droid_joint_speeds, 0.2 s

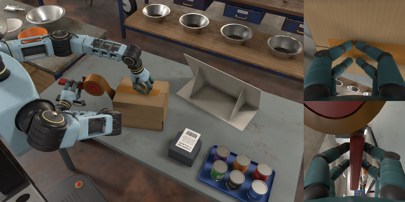R joints 53 -1 -120 99 -46 -80 -68, 349 189 967, 80 61 0, -4 6 -100, 15, tips 19 -13 130, 19 19 131, -19 17 130, -19 -15 131. L joints 84 -7 -91 53 76 -76 8, 563 -94 987, 22 -9 -97, -58 79 -20, 4, tips 18 9 130, 19 -11 131, -19 -11 131, -19 11 131. Torso joints 763. Base. Camera -2 -760 1839, 46 51 -73, 73 -68 -1

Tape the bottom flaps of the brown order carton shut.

[-0.04, -0.01, -0.03, -0.08, -0.05, 0.02, 0.05, 1.00, 0.000, 0.000, 0.000, 0.000, 0.000, 0.000, 0.000, 0.000, 0.000, 0.000, 0.000, 0.000, 0.00, 0.00, 0.00, 0.00, 0.00, 0.00, 0.00, 0.87, 0.001, 0.005, 0.000, 0.000, 0.000, 0.000, 0.000, 0.000, 0.000, 0.000, 0.000, 0.000, 0.000, 0.000, 0.000, 0.00]
